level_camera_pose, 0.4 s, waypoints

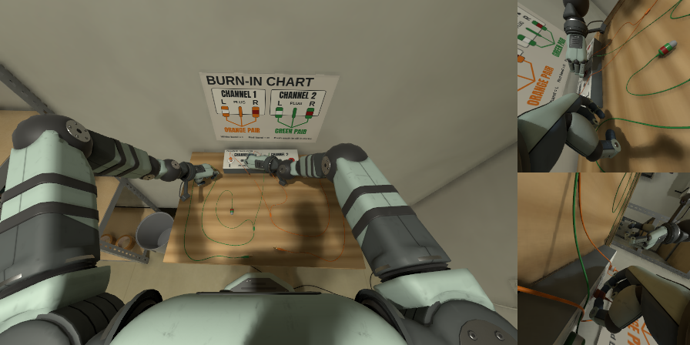R -24 668 504, -17 49 85, -98 -2 -18, 4, tips 15 27 90, 16 48 91, 6 38 55, -9 35 48. L -202 685 399, -8 99 13, -84 1 -55, 13, tips 14 -21 91, 14 -58 92, 5 -36 62, -8 -34 56. Base. Head 0 57. Camera 724, 0 84 54, 100 0 0
R494667376483549585402498482004t500500500i500500500m500500500r500500500 L450671350492599513416501445013t500500500i500500500m500500500r500500500 B500500500 E500500

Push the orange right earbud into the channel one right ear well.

R494668376484550585402498482001t500504499i500497500r500500501 L450671350492599513416501446014r500500499
